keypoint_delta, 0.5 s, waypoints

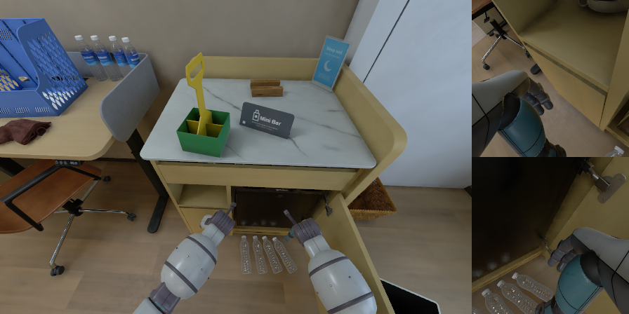R 282 917 291, -31 95 -3, 83 29 47, 72, tips 21 12 153, 30 104 155, 6 104 154. L -94 931 324, 26 96 -1, 89 -25 -38, 72, tips 21 -12 153, 30 -104 154, 6 -104 155. Base. Head 3 49. Camera 1347, 0 75 66, 100 0 0

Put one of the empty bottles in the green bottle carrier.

R507566523527518491545499486t500499500i500500500m500499500 L500506498504499498497501503t500500500i500500500m500500500 B500500500
